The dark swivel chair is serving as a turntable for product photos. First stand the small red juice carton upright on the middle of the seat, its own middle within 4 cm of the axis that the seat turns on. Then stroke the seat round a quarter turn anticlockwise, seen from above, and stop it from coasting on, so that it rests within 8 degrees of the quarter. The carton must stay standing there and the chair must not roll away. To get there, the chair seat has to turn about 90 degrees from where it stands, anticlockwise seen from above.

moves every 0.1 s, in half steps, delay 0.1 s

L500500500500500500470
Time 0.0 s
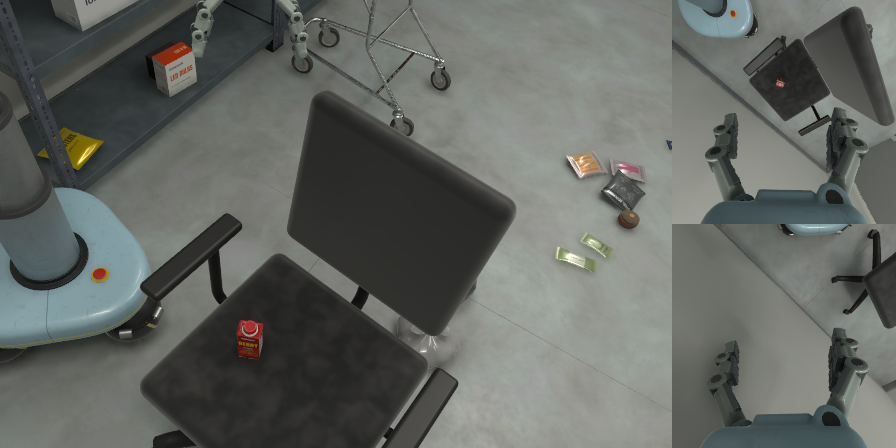C553 R318626317500600499597501524104e300596390 L486610401500600499597501524104e486551482

L503514495496504501500
L507534486488510502500
L510556478483514504500
L514570473480516504500
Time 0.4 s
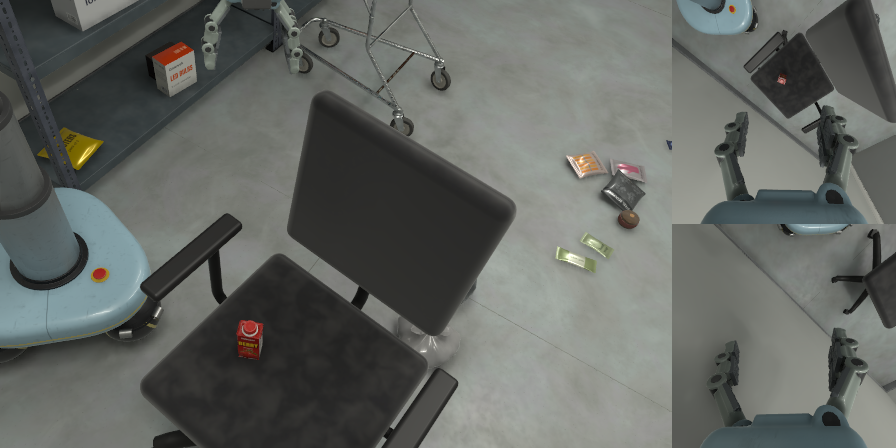C553 R318626317500600499597500524104e300596390 L487616399498600493598504518074e484555483

L514582473474518503500
L513590471471520503500
R498498501 L511592473470520502500
L509594474469518500500
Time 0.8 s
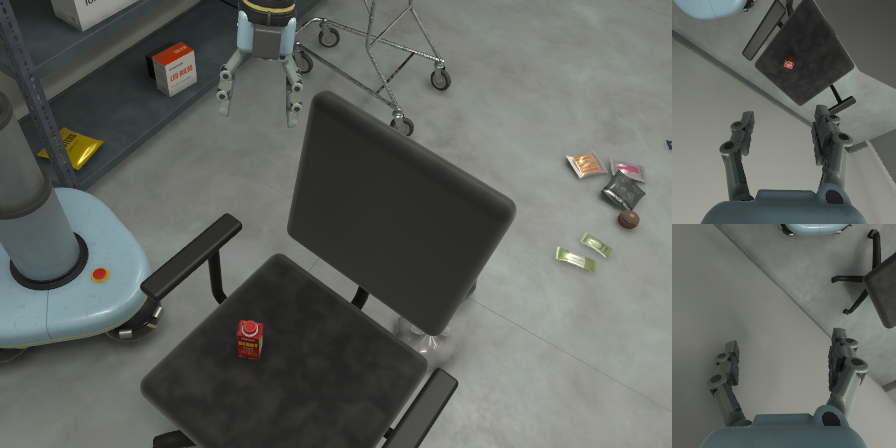C553 R318626317500600499597500524104e300596390 L489634393492597475600509503074e478567484

L507592474467516499500
L502590475466516497500
L501582476466514494500
L499572477470510492500
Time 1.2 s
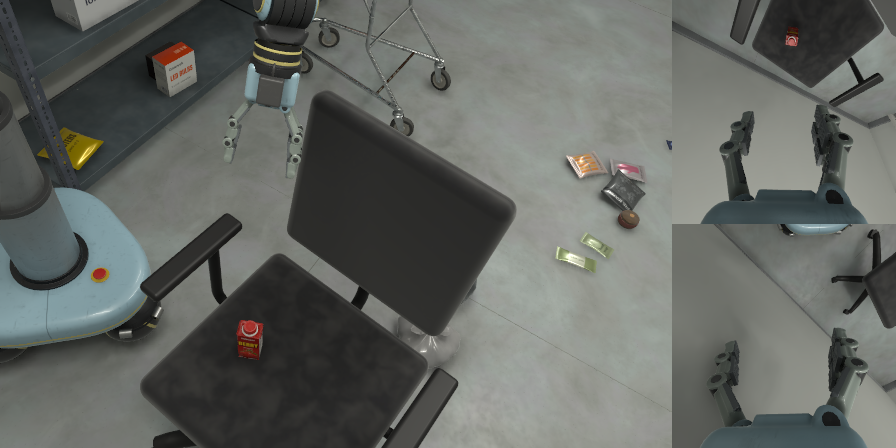C553 R318626317500600499597500524104e300596390 L490652387489589455599507490074e469580485

L500558479475506492500
L499548480480504491500
L498532486486502493500
hold
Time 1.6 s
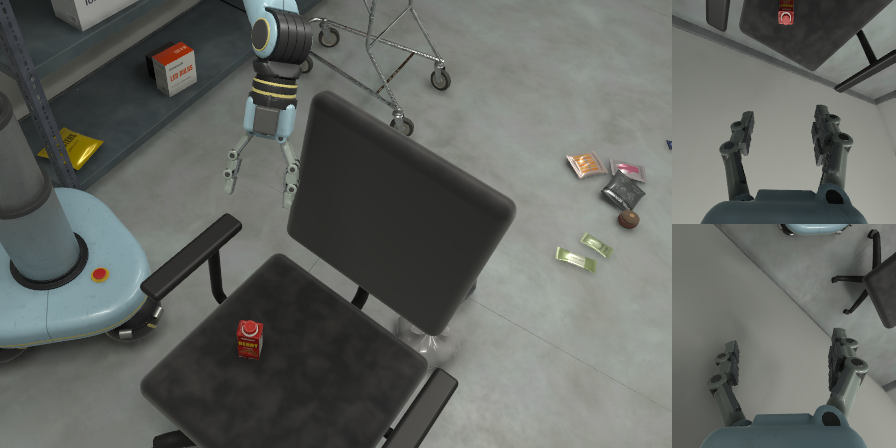C553 R318626317500600499597500524104e300596390 L490663383491582443599501485074e462588483

L502500499
L501500502499500498500
L500500500
hold
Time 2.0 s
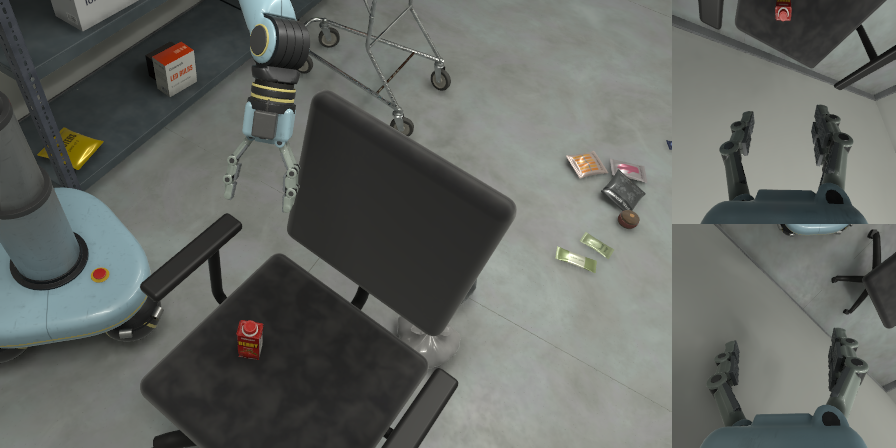C553 R318626317500600499597500524104e300596390 L490663383492581442599500485074e462588483

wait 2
R500500500
R500506500 L500504500
R500512500e500512500 L500510500e500512500
R500522500e500524500 L498520501e501520502
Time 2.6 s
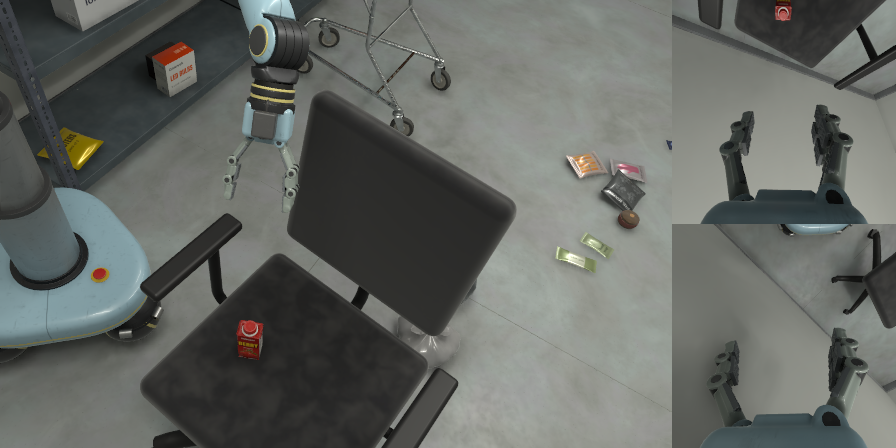C553 R318627317500600499597500524104e300597390 L490664382492581442599500485074e461589483

R500528500e500532500 L498528501e503530503
R500534500e500538500 L500534500e503536500
R498542501e500544500 L500542500e502542499
R498550501e500546503 L500548500e497546497
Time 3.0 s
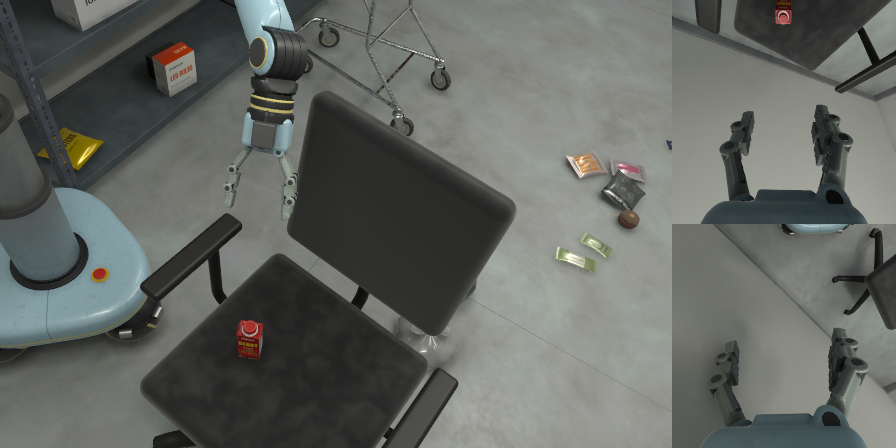C553 R318633317500600499597500524104e300605390 L490670383492581442599500485074e462596483

R500556500e498546504 L500554500e495550494
R500550500e500546503 L500550500e497546497
R500546500e500546503 L498546501e499546498
R500542500e500544500 L501542502e500542500
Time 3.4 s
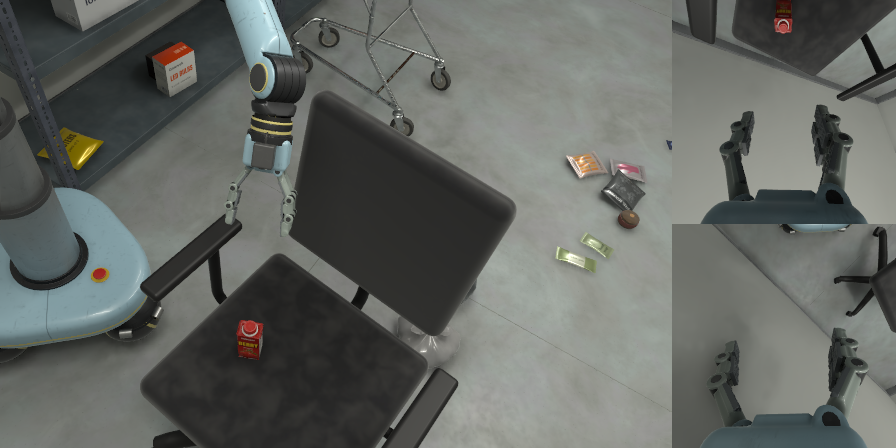C553 R318644317500600500597500524104e300614390 L490681382492581442599500485074e461606482

R498544501e498544501 L501542502e502542499
R498540501e500544500 L500540500e503542500
R500542500e500544500 L500542500e503542500
R500546500e500546500 L498544501e500544500
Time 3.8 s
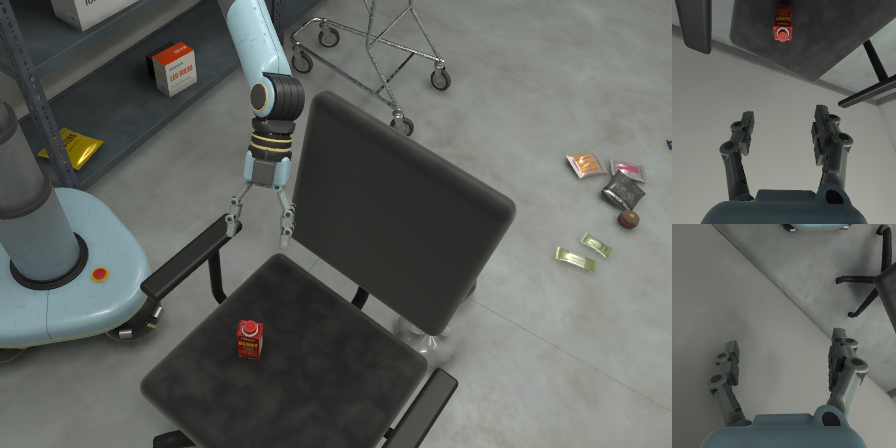C553 R318653317500600499597500524104e299623390 L490690383492581442599500485074e461615482

R500546503e500546500 L498542501e502544499
R500544503e500544500 L500540500e503542500
R498546501e500544500 L500542500e502542499
R500546500e500544500 L500544500e502542499
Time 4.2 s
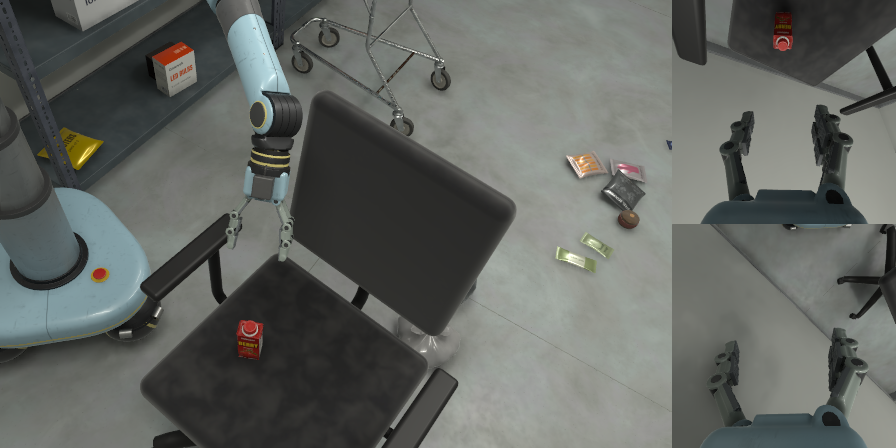C553 R318663317500600499597500524104e299632391 L490699383492581442599500485074e461624482

R498544501e502544499 L498542501e502542499
R500542503501500502500e502542499 L500540500e503540500
R500548503503500500500e500544500 L500542500e502542499
R501548502e499544498 L500542500e502542499
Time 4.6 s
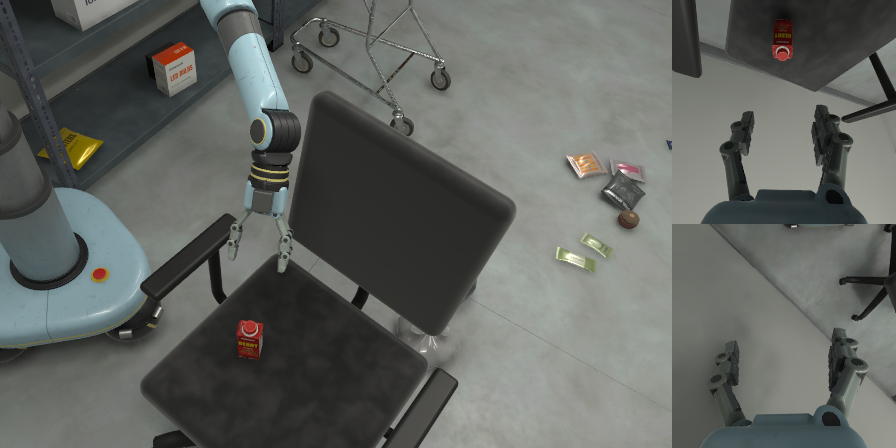C553 R318672317499600500597501524104e300641391 L490708383492581442599500485074e461633482

R498546501e500544500 L498540501e503540500
R498546501e500544500 L498542501e502540499
R498546504e500544500 L500542503e502540499
R500544503501500502500e500544500 L500540500e503540500
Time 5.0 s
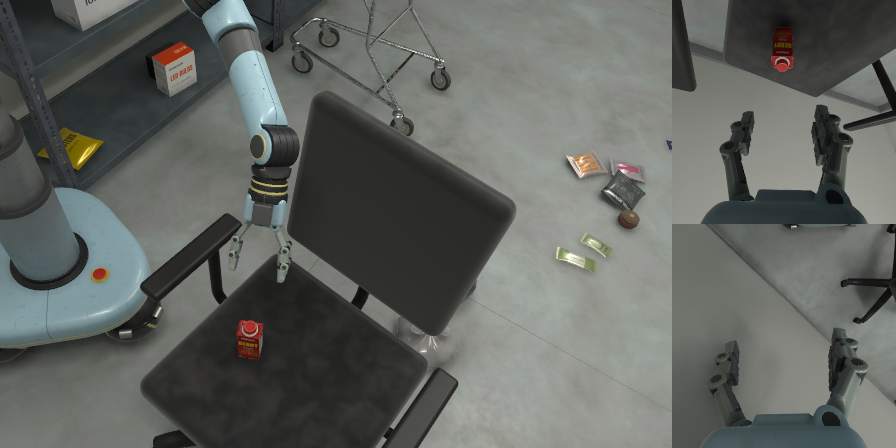C553 R318682317499600501597500524104e299651391 L490717383492581442599500485074e461641482

R498544501e502544499 L500538500e504540502
R500552503503500500500e500546500 L498544501e502542499
R500552503e498546501 L498542501e502542499
R500550503e500546500 L500542500e502542499
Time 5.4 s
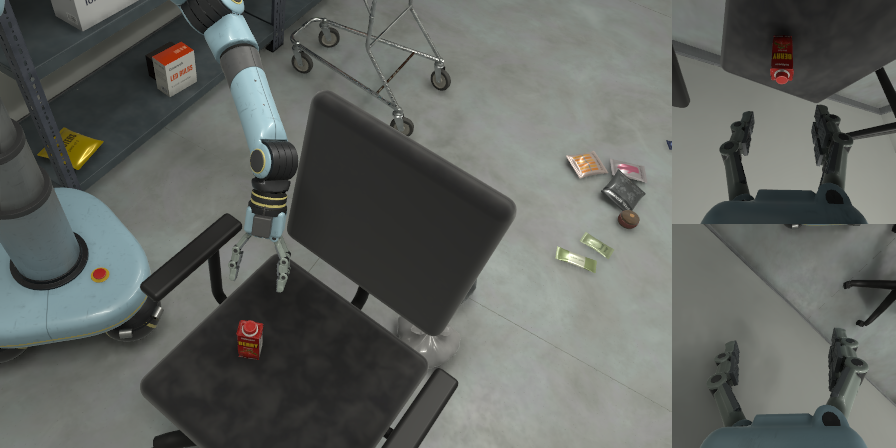C553 R318693318499600502597500524104e300660391 L490726383492581442599500485074e462650482

R500548503501500502500e500546500 L500540500e504540499
R498550504503500500500e500546500 L500542500e504540499
R498550504e499546498 L500540500e504540499
R497550503503500500500e498546501 L500540500e504540499
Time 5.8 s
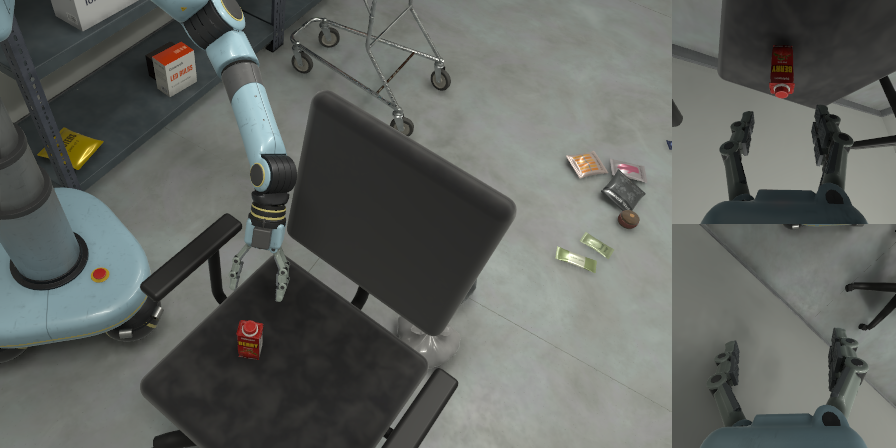C553 R318703318499600504597500524104e299670391 L490734383492581442599500485074e462658482

R498548504e500546500 L500536500e506538501
R500540503e502546499 L500532500e508534504
R500530503e502538499 L500524500e509526505
R500520503e502524499 L500514500e505516503
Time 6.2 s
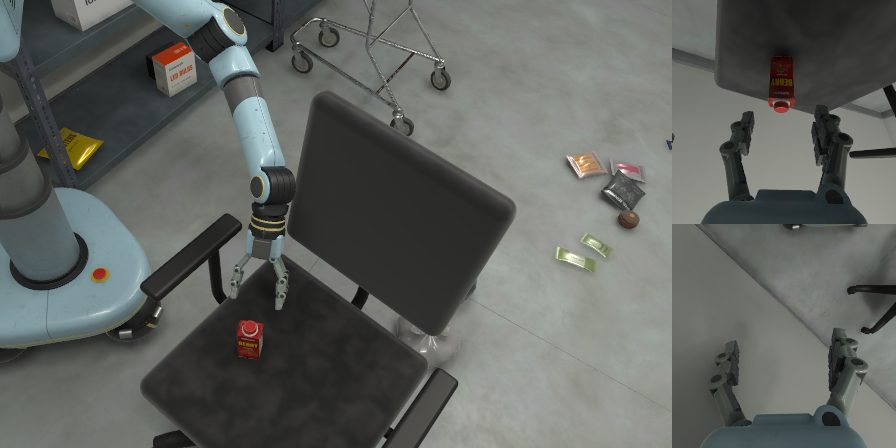C553 R317712319498600505597500524104e299679391 L490742383492581442599500486074e464665483

L500506500
hold
hold
R500502500
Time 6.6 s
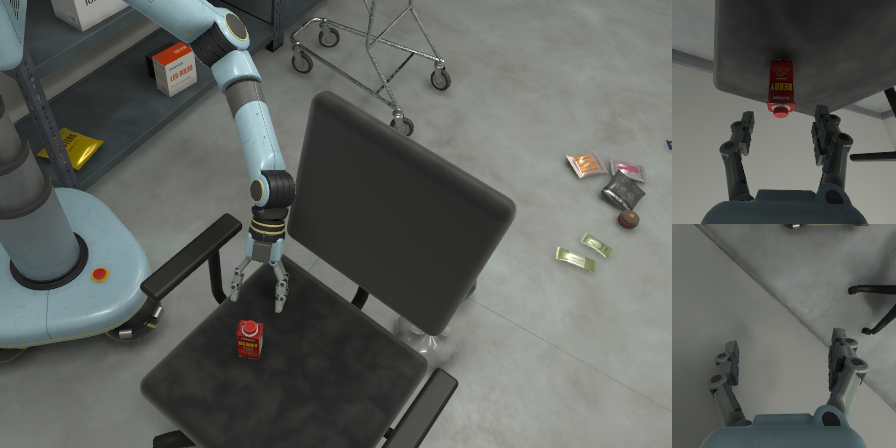C553 R317714319498600505597500524104e299680391 L490743383492581442599500486074e464666483

hold
hold
L495518488500498500500
L491542474500496500500
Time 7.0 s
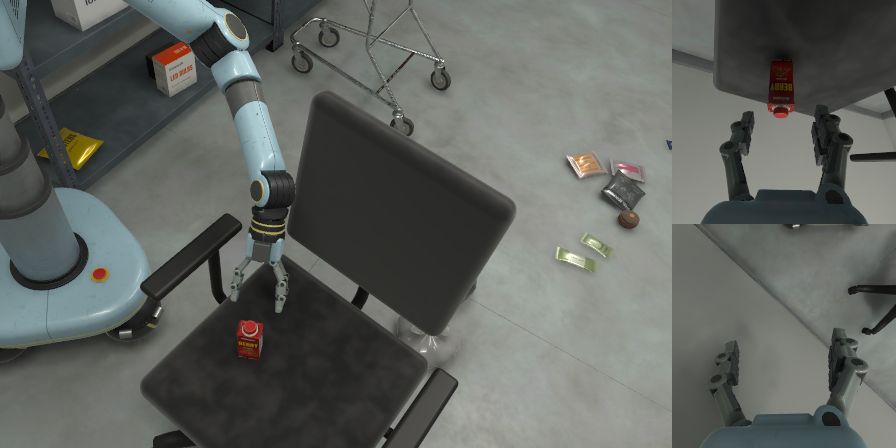C553 R317714319498600505597500524104e299680391 L490744382492581442599500486074e463667482

L488562461501494502500
L490570456
L491570461500496500500
L494564468
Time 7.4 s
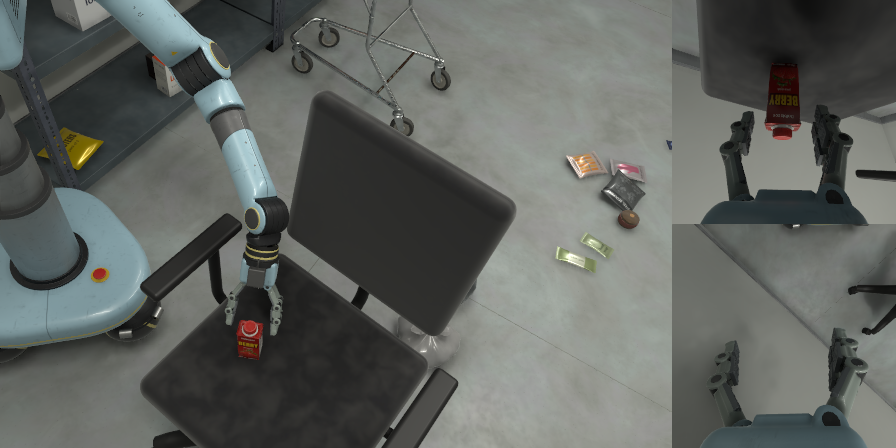C553 R317714319498600505597500524104e299680391 L487758373493581442599501489074e454677468

L496552477
L499538483
L498522491
L500508497
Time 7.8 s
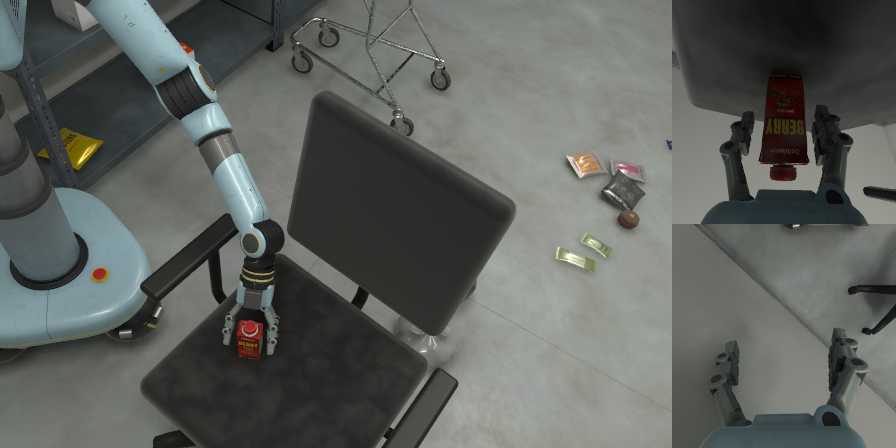C553 R317714319498600505597500524104e299680391 L487766369493581441599501489074e451679458

hold
L501500502500500500467
hold
hold
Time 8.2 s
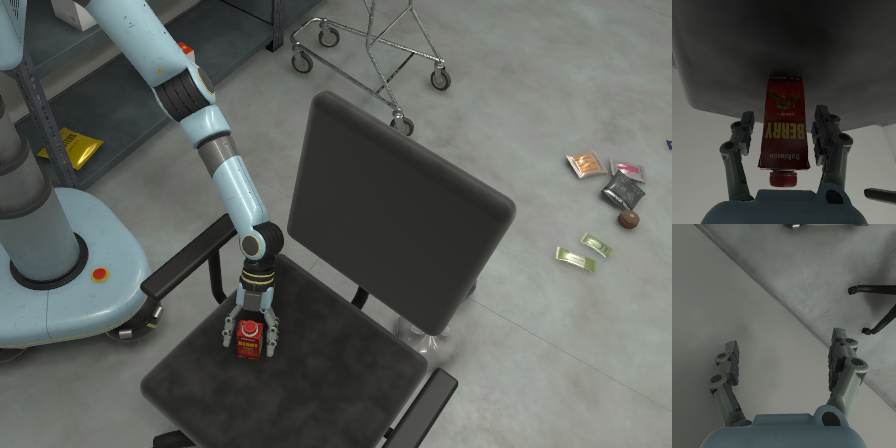C553 R317714319498600505597500524104e299680391 L487766369493581441599501489068e450679458

hold
hold
hold
hold
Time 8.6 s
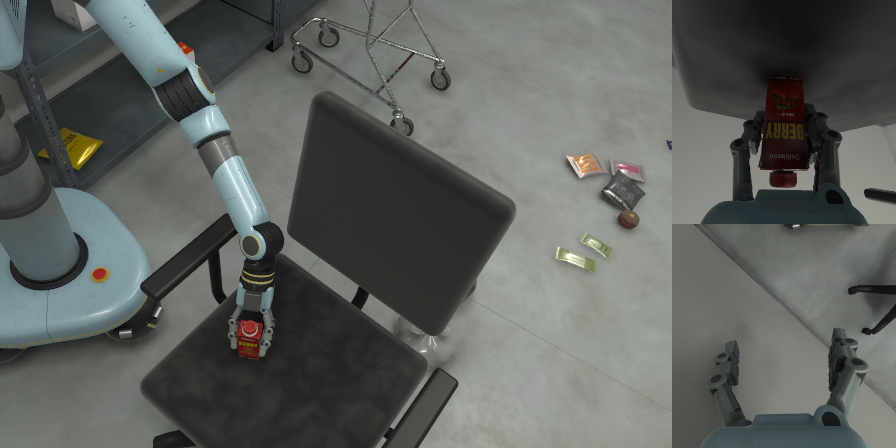C553 R317714319498600505597500524104e299680391 L487766369493581441599501489045e450679458

hold
L506478498500496500500
L513460494500492500500
L526452491500484500500
L535460489500476500500
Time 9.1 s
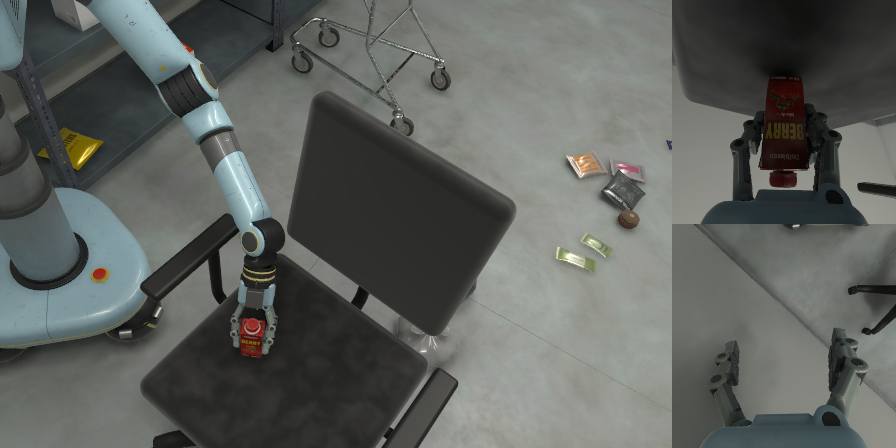C553 R317714319498600505597500524104e299680391 L490760368497581442600501495045e452678461

L545470488499468498500
L551480486499464498500
L554490486499460498500
L555498485500460500500
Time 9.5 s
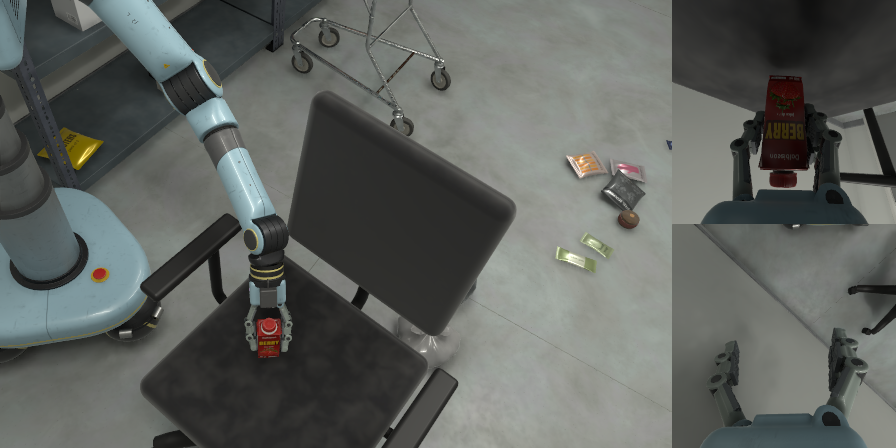C553 R317714319498600505597500524104e299680391 L500756365511581443598500520045e454677459

L552508488499460498500
L548514489499462498500
L536520493499468498500
L527524495500472500500
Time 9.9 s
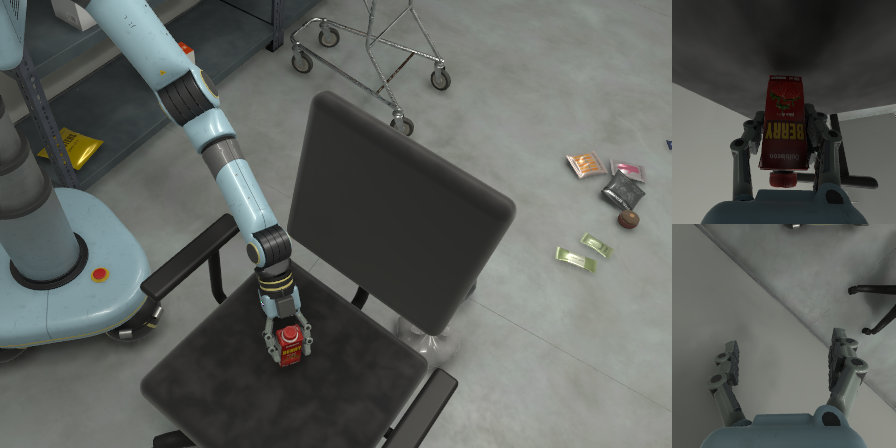C553 R317714319498600505597500524104e299680391 L510759363526581447589501545045e453677451

L519528497502478499500
L512526498502484499500
L504518502500490500500
L501506502500496500500
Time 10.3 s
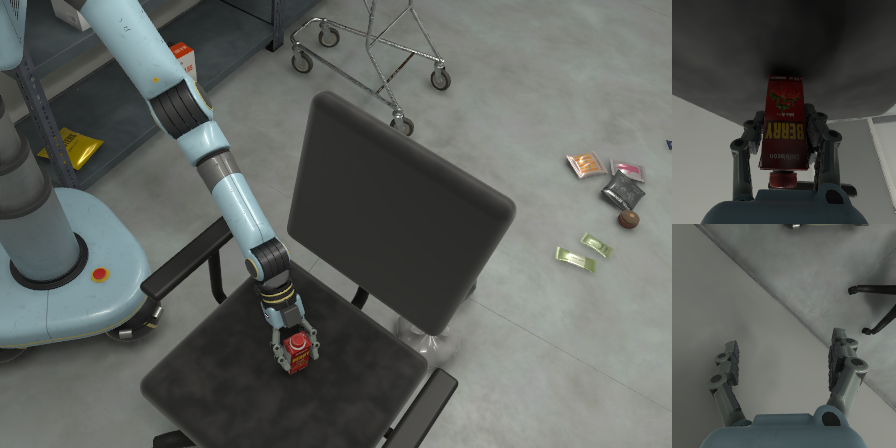C553 R317714319498600505597500524104e299680391 L513765362532581451583501556045e451676443

hold
hold
L498500501
L498502501
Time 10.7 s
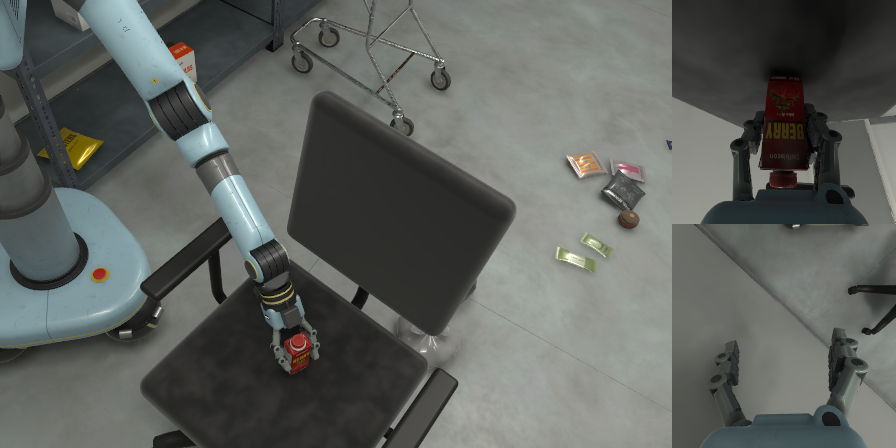C553 R317714319498600505597500524104e299680391 L513765362532581451583500556045e451676443

L498506501
L500508500
L500508500
L500506500
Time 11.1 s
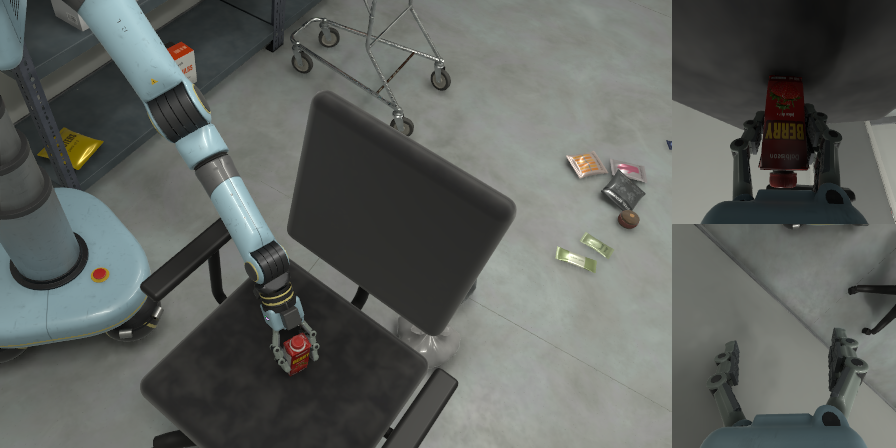C553 R317714319498600505597500524104e299680391 L513767362532581451583500555045e451675441

L500506503
L498498501
hold
hold
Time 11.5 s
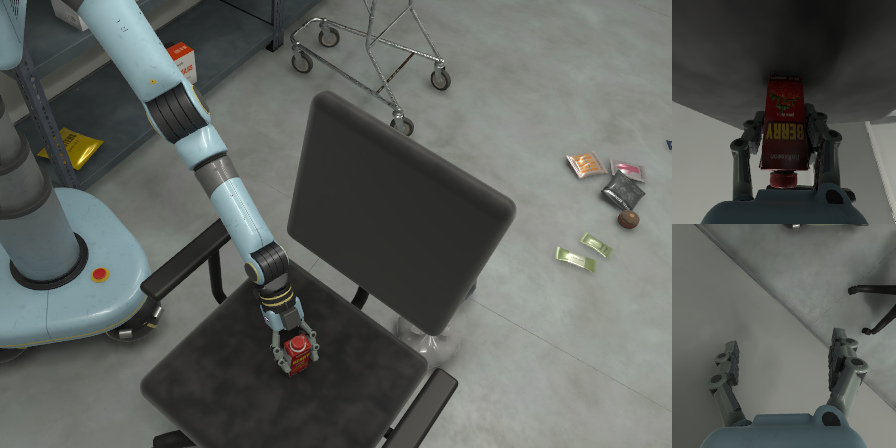C553 R317714319498600505597500524104e299680391 L512767362532581451583500555045e451675441

hold
hold
hold
L500498500500500500529
hold
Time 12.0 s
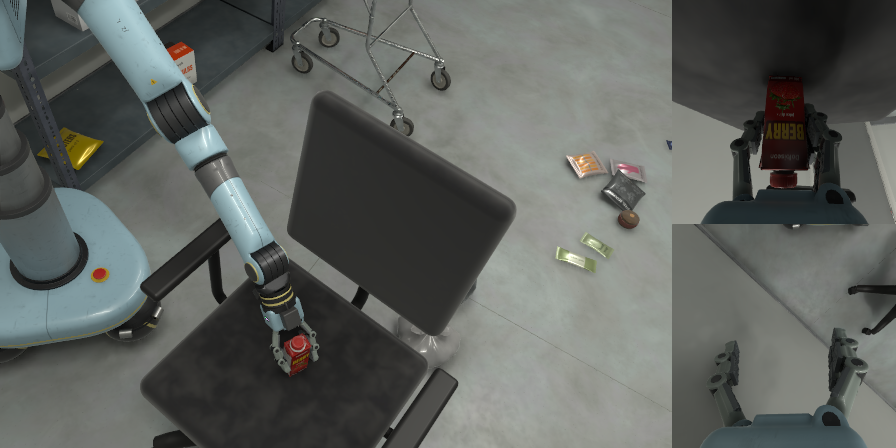C553 R317714319498600505597500524104e299680391 L512766362532581451583500555048e451675441

hold
hold
hold
hold
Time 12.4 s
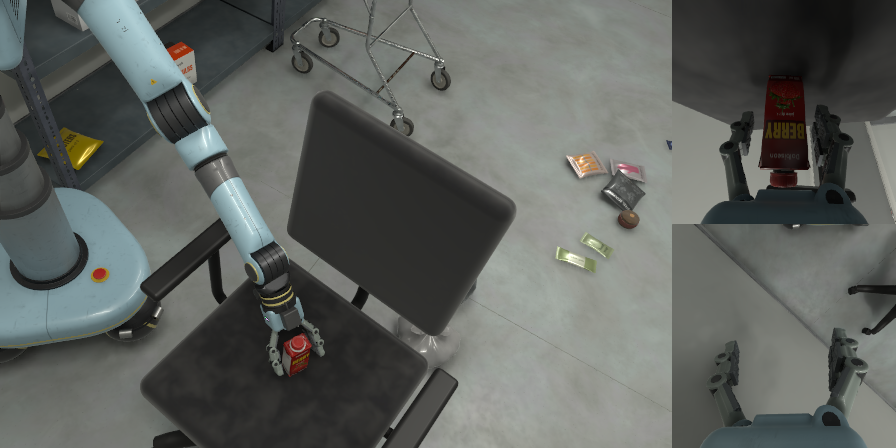C553 R317714319498600505597500524104e299680391 L512766362532581451583500555074e451675441

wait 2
R500498500
R500492500e500494500 L500492500e500494500
R500484500e500484500 L500484500e500484500
R500474500e500474500 L500474500e500472497
R500468500e498466501 L500466500e499464496
R500460500e498458501 L500458500e500458497
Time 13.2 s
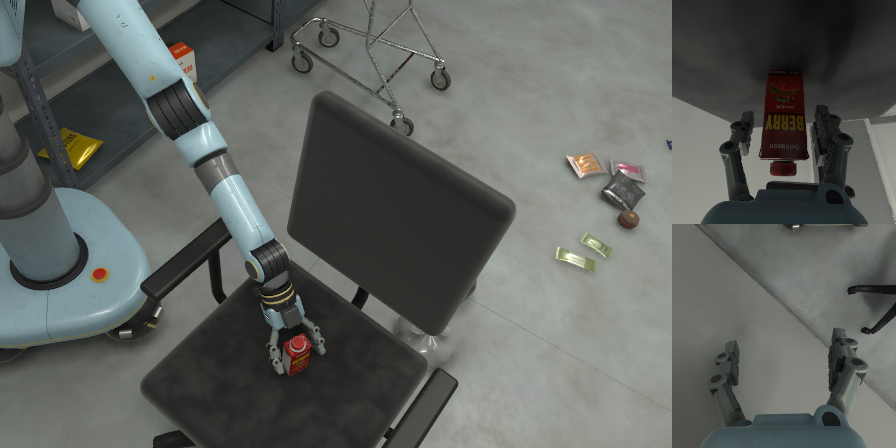C553 R317710319498600505597500524104e300675391 L513763362532581451583500556074e451671440

R498452501e498454501 L500452500e500456503
R498444501e500454500 L498446501e499458511
R500448500e500454500 L500448500e499458508
R500454500e500456500 L501454502e500456503
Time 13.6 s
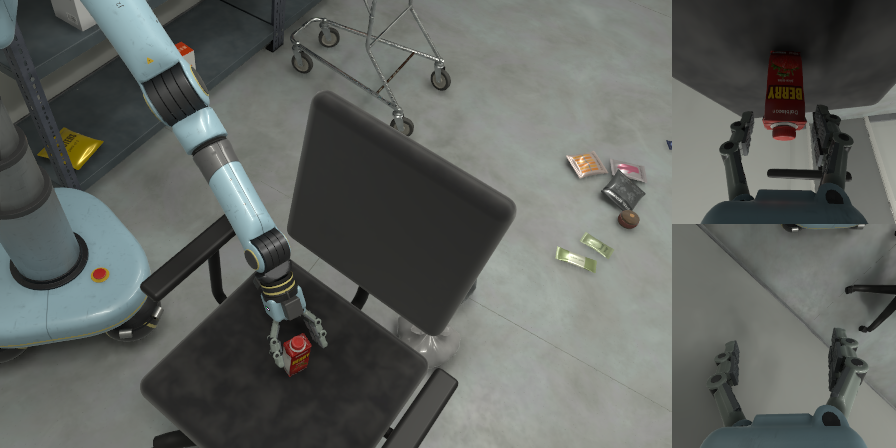C553 R317700319498600505597500524104e300665390 L513752362532581451583500556074e451662442

R500460500e500456503 L498458501e499456498
R500458500e500456503 L498458501e499454498
R498458501e500456503 L498460501e498454494
R498458501e500456503 L500458500e499456496
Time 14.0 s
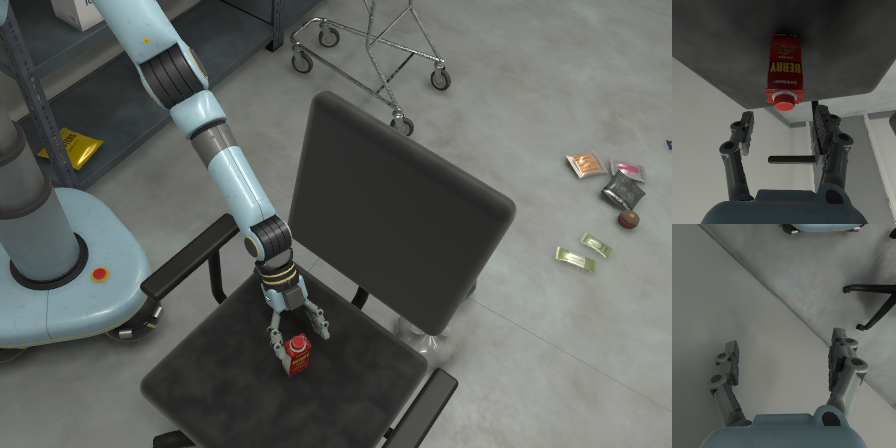C553 R317691319498600505597500524104e299656391 L513744362532581451583500555074e451653441

R500460500e500456503 L500458500e499456496
R500460500e500456503 L500458500e499454496
R501456502e500456503 L500456500e499456498
R500456503e500456503 L500456500e500456500
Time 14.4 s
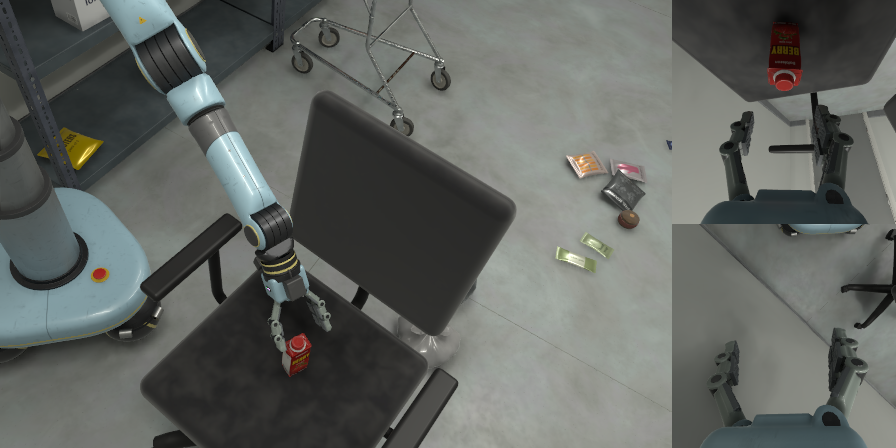C553 R317683319498600505597500524104e299647391 L513735362532581451583500555074e451643441

R498458501e500456503 L500458503e499456498
R498460501e498456501 L500460503e499454496
R500456500e500456500 L500456500e499456498
R500456500e500456500 L500456500e499456498
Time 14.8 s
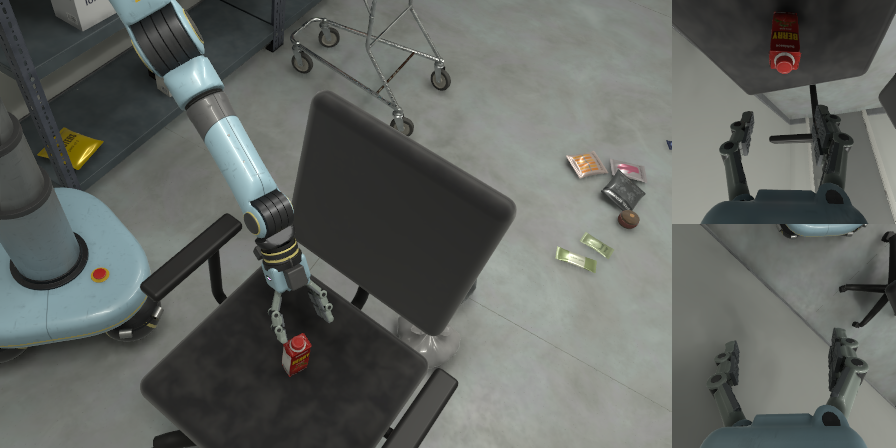C553 R317674319498600505597500524104e299638391 L513726362532581451583500555074e451634440

R500458500e500456500 L500458500e499456496
R500460500e500458503 L500460500e501454494
R500458500e500458500 L498458501e500458500
R500458500e498458501 L498458501e499456498
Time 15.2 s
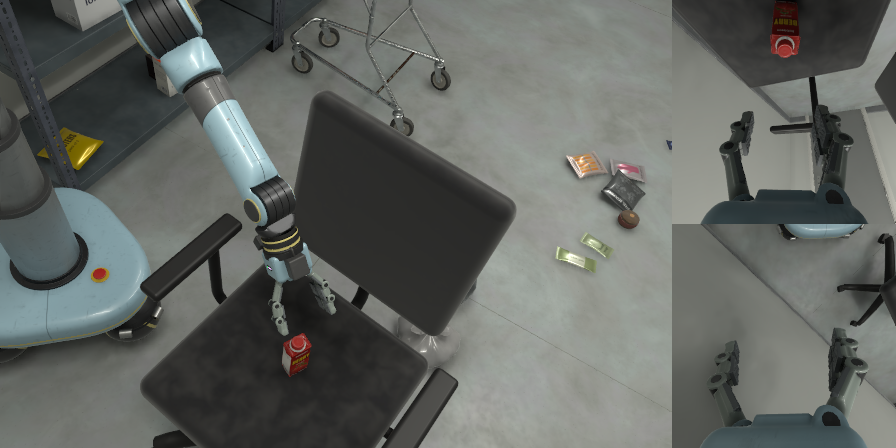C553 R317665319498600505597500524104e299629391 L513718362532581451583500555074e451625440

R498458501e498456501 L500458503e500456497
R498458501e500456503 L500458500e499454496
R500456500e500456500 L500456500e498458501
R500458500e500458500 L500456500e500458500
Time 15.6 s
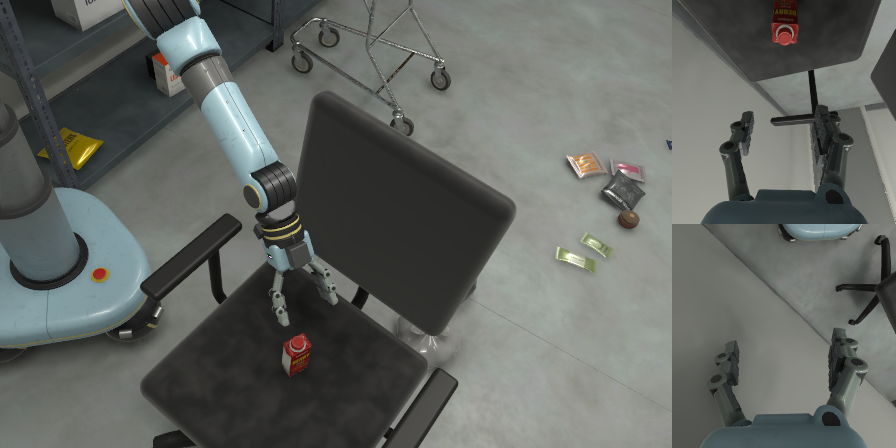C553 R317657319498600505597500524104e299620391 L513709362532581451583500555074e451616439

R501458502e500458500 L500458503e500458500
R500456503e500458500 L500456503e500456500
R500454500e500456500 L498456501e500456500
R500456500e500456500 L500456500e499456498
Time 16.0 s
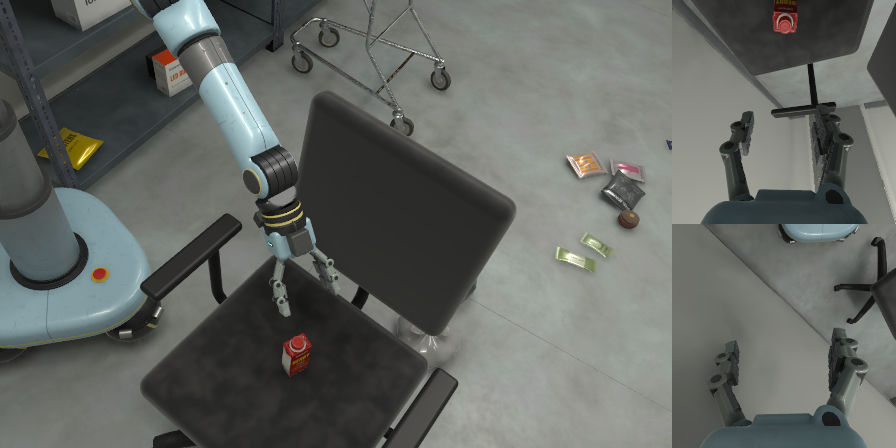C553 R317648319498600505597500524104e299611391 L513700362532581451583500555074e451607439

R500460500e500458500 L500460500e499454493
R498468501e500460503 L500466500e500448482
R498476501e498466504 L500476500e501454476
R498486501e498480501 L500484500e501472486
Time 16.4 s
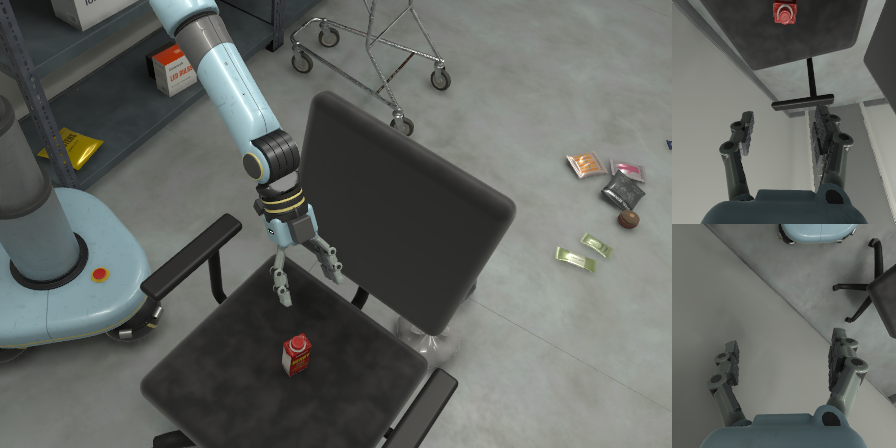C553 R317640319498600505597500524104e299603392 L513693362532581451583500555074e451597436

Le500492497
hold
hold
R500496500
hold
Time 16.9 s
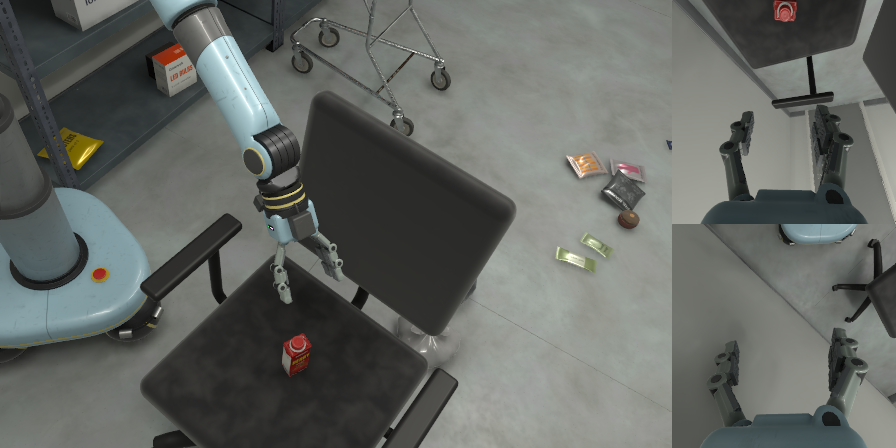C553 R317639319498600505597500524104e299602392 L513692362532581451583500555074e451596436

L503494503501498502460
L517480512502492506460
L535466523506486510460
L545454538510480515460
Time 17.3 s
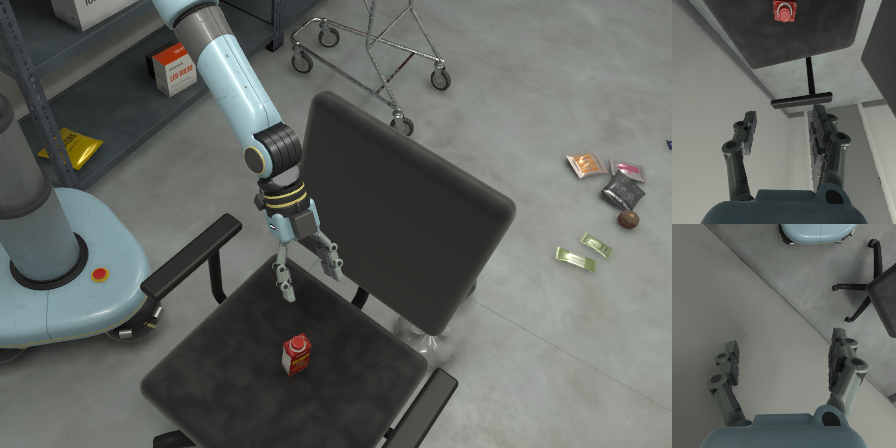C553 R317639319498600505597500524104e299602392 L515689364532582453581502558057e453596439

L544448549510478518460
L543442563511476519464
L539440572512474521500
L537438579512472521500
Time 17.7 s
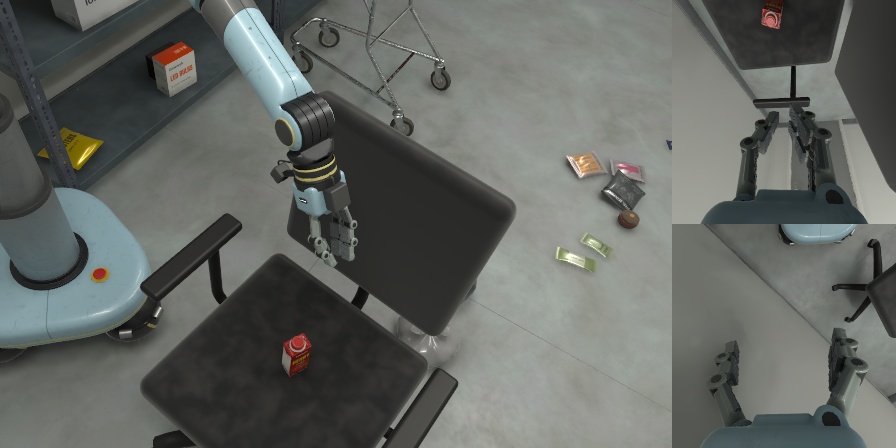C553 R317639319498600505597500524104e299602392 L524679375528590465570506571000e460594450

L532442585514470520500
L529444591514470520500
L526446593512470521500
L523448596512472521500
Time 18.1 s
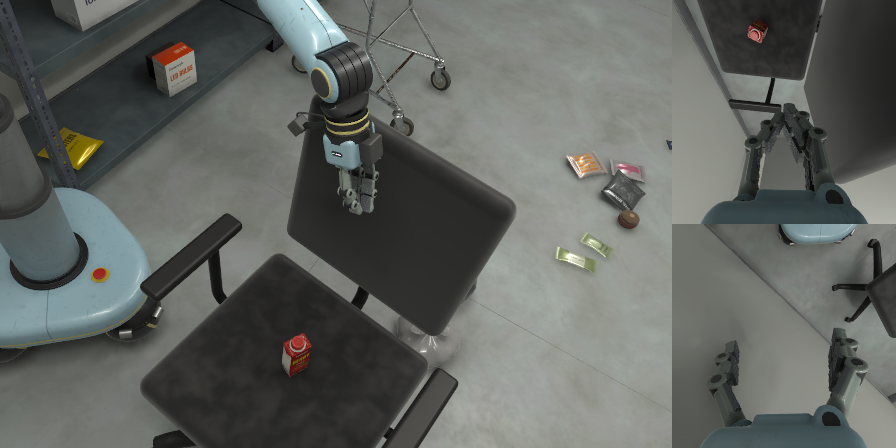C553 R317639319498600505597500524104e299602391 L531667392520596479552507585000e469587463

L520452598512472521500
L518456600514470520500
L515462599513470518500
L512472592511472517500
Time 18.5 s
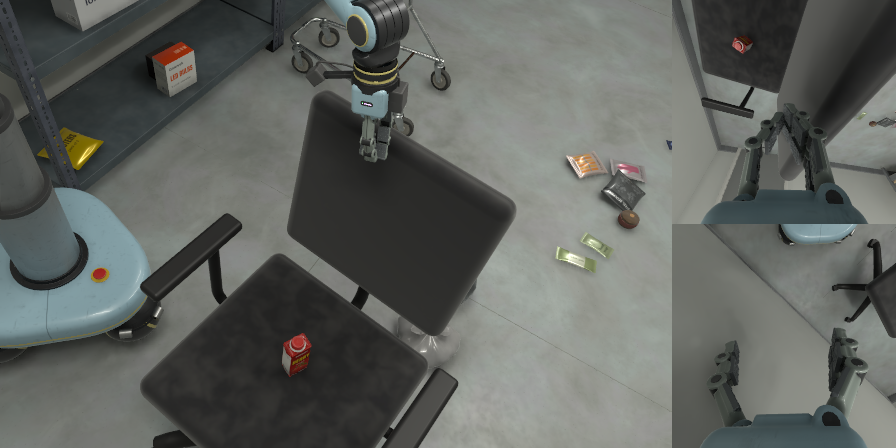C553 R317639319499600505597500524104e299602392 L535658413510599492533504594000e477577474

L510484583510474515500
L506502570507478512500
L505516556506482508500
L504524536504488505500
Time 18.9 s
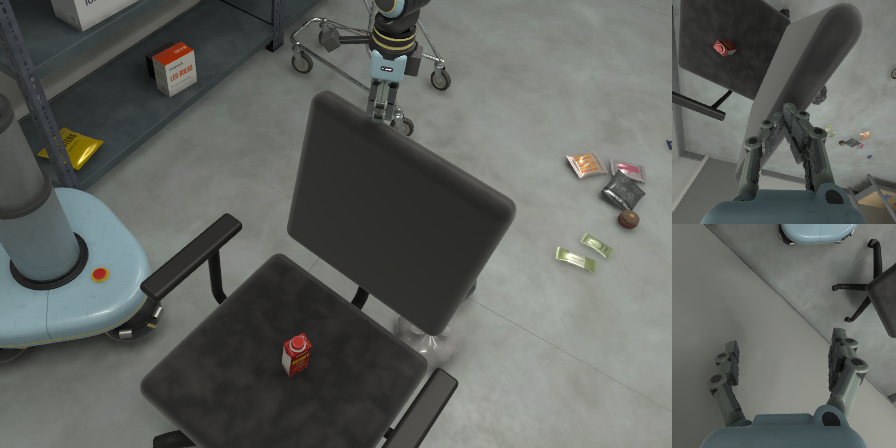C553 R317639319499600505597500524104e299602392 L537657429501600499516501599000e479572478

L500526518501494502500
L499518506
hold
hold
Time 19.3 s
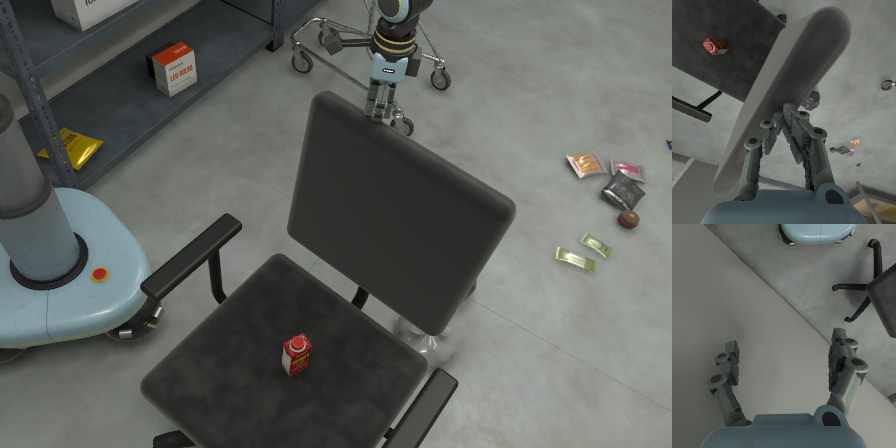C553 R317639319498600505597500524104e299602392 L537661432500600500512500599000e478574477

L498498501
hold
hold
L500504500500498500500
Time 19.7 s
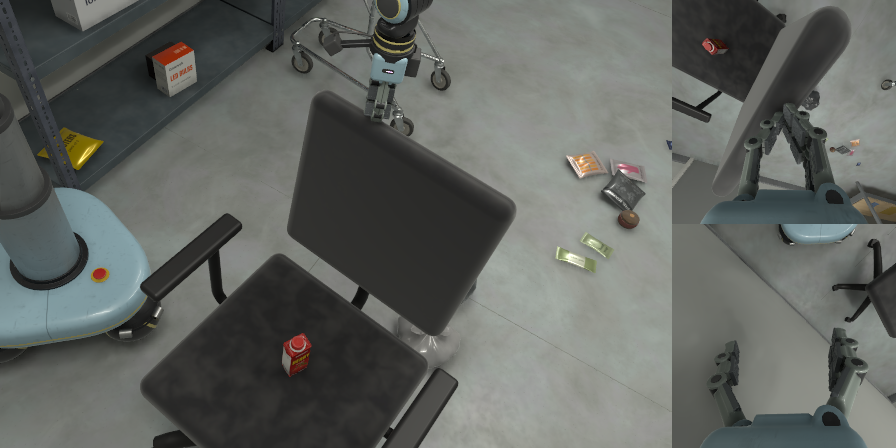C553 R317639319498600505597500524104e299602392 L537661432500600500512500599000e478574477

L500508500
L498510501
L498512501
L498510501
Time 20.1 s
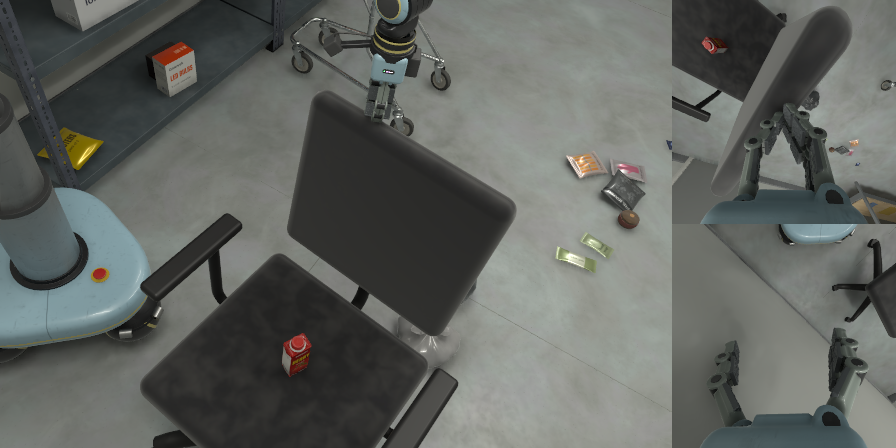C553 R317639319499600505597500524104e299602392 L537661432500600500511500599000e478575477

hold
L497510503
L493510504500498500500
L484510506500494500500
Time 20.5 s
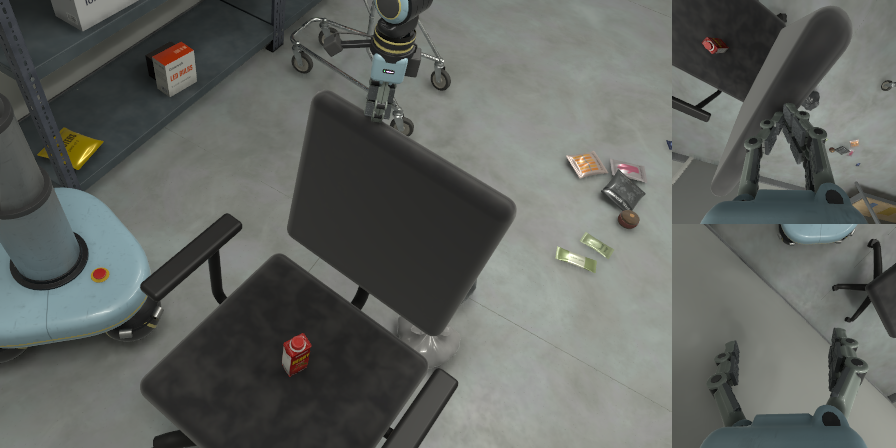C553 R317639319499600505597500524104e299602392 L537661432500600500511500599000e478574477

L474510509500490500500
L462510511500486500500
L451510513500482500500
L437510511500476500500
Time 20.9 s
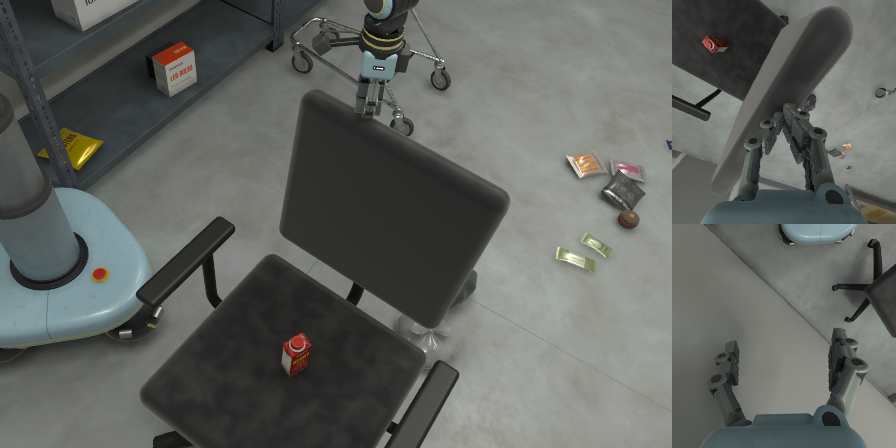C553 R317639319499600505597500524104e299602392 L531661435501600500501500600000e479570486

L425510510500472503500
R502500499 L411510506500468503500
L405510501498464501500
L396510493498462501500
